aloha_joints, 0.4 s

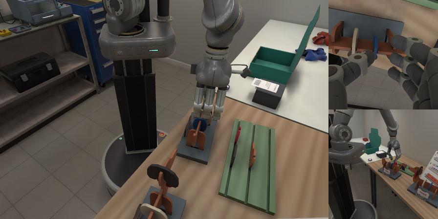R joints -60 22 -22 130 -3 29 47, 405 241 1042, 13 -4 -99, 94 -33 14, 23, tips 0 -26 177, 30 20 178, 0 21 178, -30 20 178. Torso joints 903. Base. Camera 866 41 1465, -74 10 -66, 13 99 1
[-1.040, 0.379, -0.391, 2.272, -0.060, 0.508, 0.823, 0.15, 0.000, -0.026, 0.177, 0.030, 0.020, 0.178, 0.000, 0.021, 0.178, -0.030, 0.020, 0.178, 0.903, 0.000, 0.000, 0.000]

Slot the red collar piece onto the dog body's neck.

[-0.984, 0.371, -0.289, 2.233, -0.102, 0.518, 0.599, 0.13, 0.000, -0.023, 0.176, 0.030, 0.020, 0.178, 0.000, 0.021, 0.178, -0.030, 0.020, 0.178, 0.903, 0.000, 0.000, 0.000]
